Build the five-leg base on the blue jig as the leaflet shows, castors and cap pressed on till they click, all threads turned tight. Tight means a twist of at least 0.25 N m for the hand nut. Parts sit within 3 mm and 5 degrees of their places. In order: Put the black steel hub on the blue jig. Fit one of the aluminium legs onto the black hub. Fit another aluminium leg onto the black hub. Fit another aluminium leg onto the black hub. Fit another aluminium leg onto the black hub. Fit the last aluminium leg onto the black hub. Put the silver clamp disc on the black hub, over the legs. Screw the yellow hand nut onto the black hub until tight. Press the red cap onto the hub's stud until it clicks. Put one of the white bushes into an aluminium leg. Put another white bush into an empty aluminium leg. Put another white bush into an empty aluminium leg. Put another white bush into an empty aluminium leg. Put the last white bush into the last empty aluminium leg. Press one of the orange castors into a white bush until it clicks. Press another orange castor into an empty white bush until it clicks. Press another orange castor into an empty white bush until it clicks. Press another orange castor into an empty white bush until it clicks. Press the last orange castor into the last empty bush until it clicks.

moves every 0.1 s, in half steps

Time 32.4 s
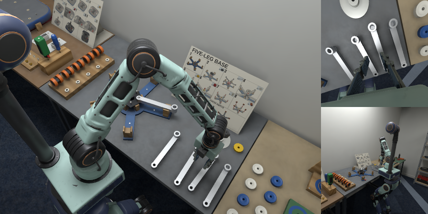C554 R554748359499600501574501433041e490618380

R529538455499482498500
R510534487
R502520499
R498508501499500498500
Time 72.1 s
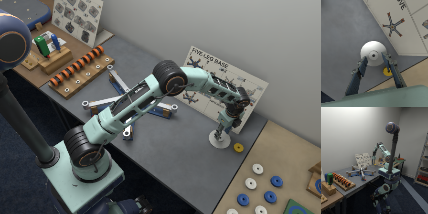C554 R584759402500600500585500553053e511643385

R496530495
R499530498
R498524501
R500518500
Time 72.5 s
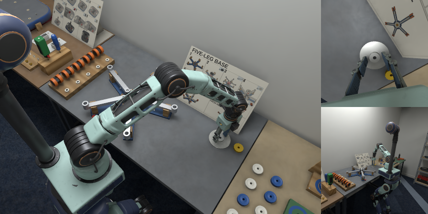C554 R584764402500600500585500553053e512645385

R500510500
R500504500
hold
R500500500500502500460
R500500500500502500460
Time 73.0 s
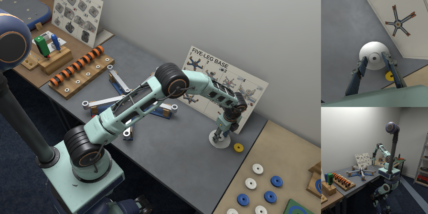C554 R584765402500600500585500552051e512646386

R500500500500500500460
R500500500500500500460
hold
hold
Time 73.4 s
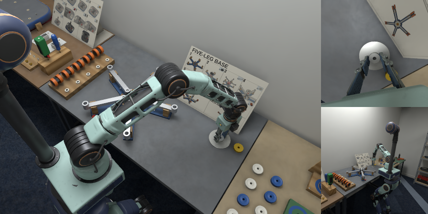C554 R584765402500600500585500552037e512646386

hold
hold
R497478502
R486456505
R456436521
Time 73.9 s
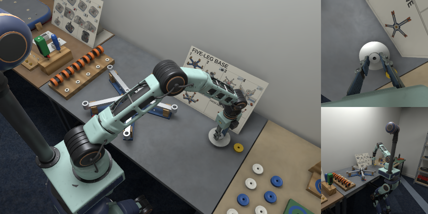C554 R581760403500600500585500552037e511643385

R421430535
R400428546
R391430548498498501500
R390436546e414434510
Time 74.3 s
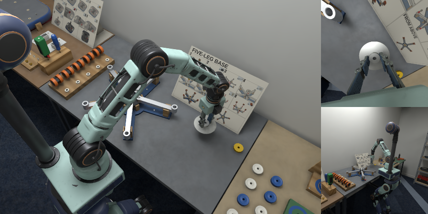C554 R563747412501600500585499553037e494625388

R391438548e414442505
R388442550
R385450550
R380464551
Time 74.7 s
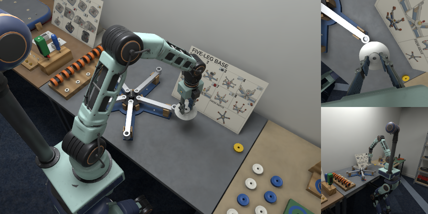C554 R535734424501600500585499553037e476613387

R379474552
R380480554
R380482554
R377482553
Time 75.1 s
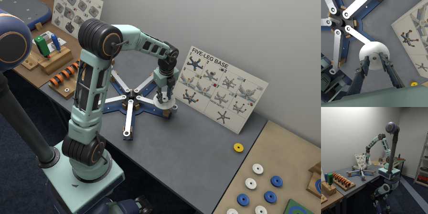C554 R509730437501600500585499553037e462607386

R377482553e444488500
R379484552500500503500
R379486552
R386492549
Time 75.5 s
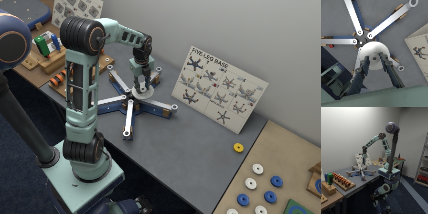C554 R483727449500600499585500552037e451605386

R397498546
R432512529
R471524512
R492518503
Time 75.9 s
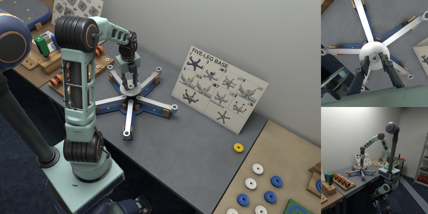C554 R470730454500600499585500553037e446607389

hold
hold
hold
R503502498
